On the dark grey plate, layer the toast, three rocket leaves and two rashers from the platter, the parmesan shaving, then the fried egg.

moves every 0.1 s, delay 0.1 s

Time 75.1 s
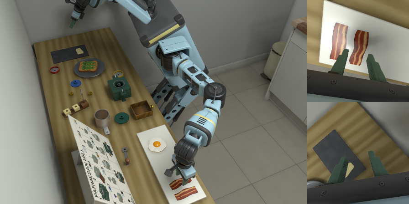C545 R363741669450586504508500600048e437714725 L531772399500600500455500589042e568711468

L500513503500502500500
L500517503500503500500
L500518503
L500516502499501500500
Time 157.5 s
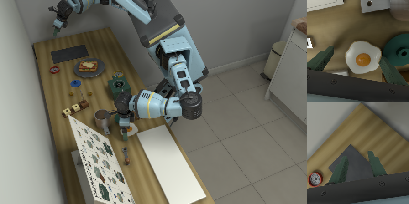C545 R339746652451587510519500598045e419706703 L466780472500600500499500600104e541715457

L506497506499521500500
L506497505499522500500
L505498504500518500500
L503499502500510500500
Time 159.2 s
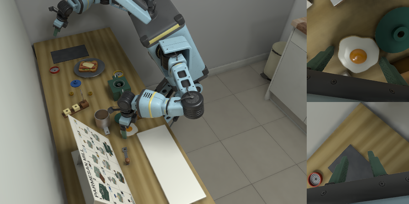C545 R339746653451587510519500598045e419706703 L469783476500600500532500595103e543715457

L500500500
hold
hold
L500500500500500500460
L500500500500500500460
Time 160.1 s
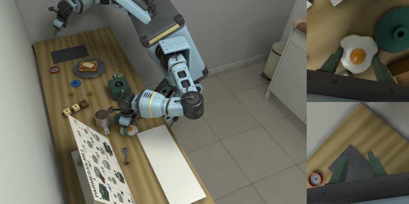C545 R339746652451587510519500598045e419706703 L469783476500600500532500595057e543715457

hold
hold
hold
hold
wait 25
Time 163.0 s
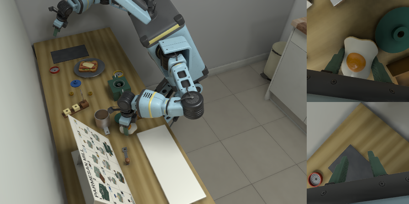C545 R339746652451587510519500598045e419706703 L469783476500600500532500595057e543715457

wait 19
L500501500
hold
hold
L500501500500500500493
hold
L500500500
hold
hold
hold
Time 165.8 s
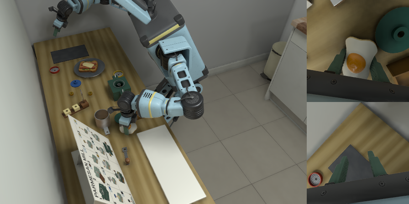C545 R339746652451587510519500598045e419706703 L469783476500600500532500595050e543715457

L500494500500500500503
L499488502
L497482507500500500497
L494480515
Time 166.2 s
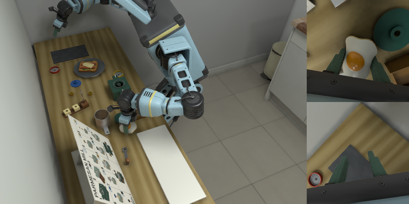C545 R339746652451587510519500598045e419706703 L468778477500600500532500595051e543714457

L489486528500501500500
L484495540500502500500
L481500547
L479501548501502500500e451499497
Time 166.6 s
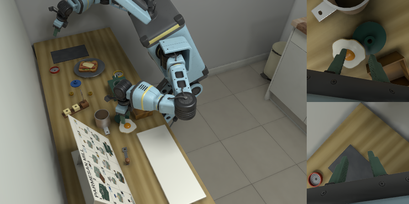C545 R339746652451587510519500598045e419706703 L463775490500600500534500594050e535715456

L473500544501503500503e444497501
L466499539500503500500e440498505
L460500533500503500500e440500510
L455500528501504500500e445499513
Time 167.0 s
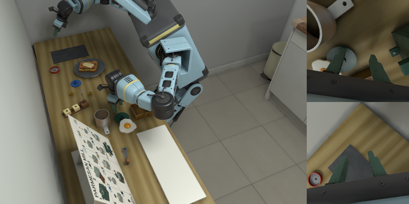C545 R339746652451587510519500598045e419706703 L450775508500600500537500593053e511714456

L455500527501505500500
L457499531500505501500
L464500538500504500500
L470500543500504500500
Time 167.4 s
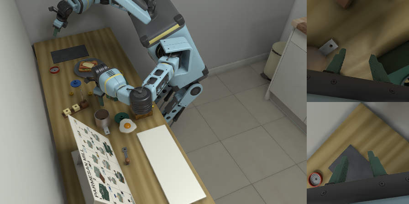C545 R339746652451587510519500598045e419705703 L429775524501600500544500590053e481715467

L475500547500504501500e457499530
L479499549501503501500e460498532
L480499549501503500500e462499535
L480499549500503500500
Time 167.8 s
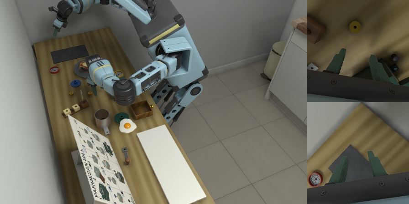C545 R339746652451587510519500598045e419705703 L421775542500600500548500588053e468714477

L481499546500503501500
L484500542500503500500
L487500531
L491499520501501501500
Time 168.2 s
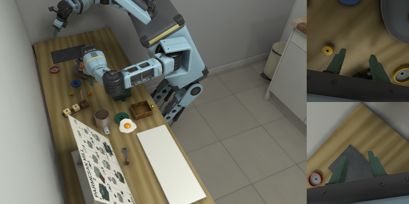C545 R339746652451587510519500598045e419706703 L412774562501600499552500585053e452715496

L496500510501501501500
hold
hold
hold
L503494494500499500540
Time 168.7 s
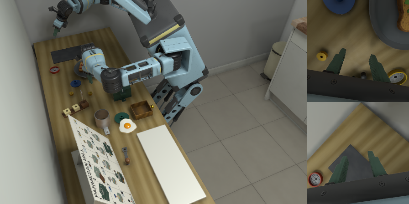C545 R339746652451587510519500598045e418706703 L411774565500600500553500585053e451715498

L506487488500499500540
L509479479500498500540
L514475471500497500526
L518476464500497500500
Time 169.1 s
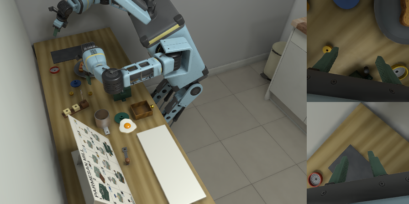C545 R339746652451587510519500598045e419706703 L414768558500600500550500586099e456711490

L522482459500497500500e530488465
L524489456499497500500
L525493455499497499500
L525495455500496499500
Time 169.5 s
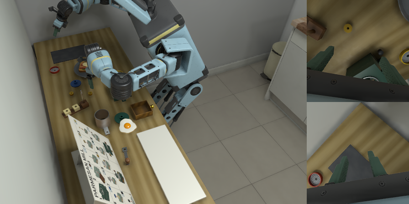C545 R339746652451587510519500598045e419706703 L422761543499600500547500588104e466708478

L525496455500496500500
L527497456500497500500
L528497456499497500500e549499475
L529498457499496499500
